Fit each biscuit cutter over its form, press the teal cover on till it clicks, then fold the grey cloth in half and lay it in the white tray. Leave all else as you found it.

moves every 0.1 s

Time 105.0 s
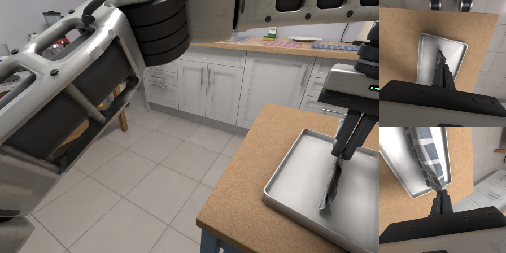C531 R594551349486589543428461557002e601513254 L560551311500600500425500566002e489504312 E528531

R480475517506501497500 L480476517500499500500
R478481519506501497500 L478482519
R476489521506501497500 L476489521
R476495522505501498500 L476495522
R477501521504501499500 L477501521
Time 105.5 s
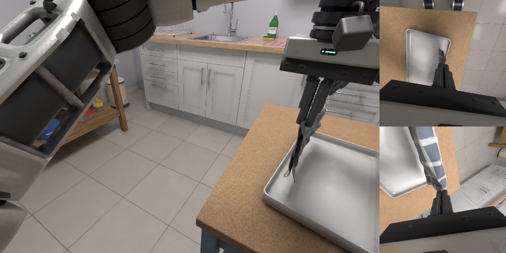C531 R582544360491585552427459555002e592509260 L548543321500600500425500566002e478501316 E528531

R479506519504501499500 L479506519
R483507515 L482508515
R486507512502500499500 L486507512
R490506508502500500500 L491505508
R495504505 L494503505
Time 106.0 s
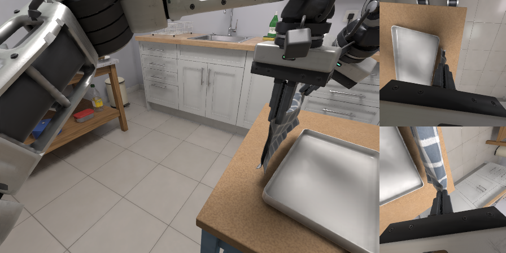C531 R574547366492583555427458553002e586511265 L540547328500600500425500566002e469503320 E528531

R498501502501500500500
R499500501 L499501501
Le500496498
hold
hold
